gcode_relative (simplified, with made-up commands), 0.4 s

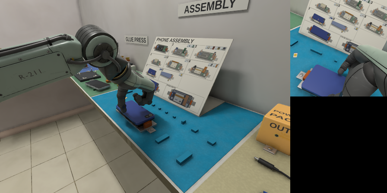R 483 184 55, -8 27 -96, 96 27 0, 37, tips 19 18 149, 19 94 150, 8 53 89, -13 49 80. Camera 374 -263 301, 29 86 -43, 94 -34 -4

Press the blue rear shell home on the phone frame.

G91 G1 X-0.3 Y1.9 Z1.1 A-12.6 B-3.9 C0.7 S36.2
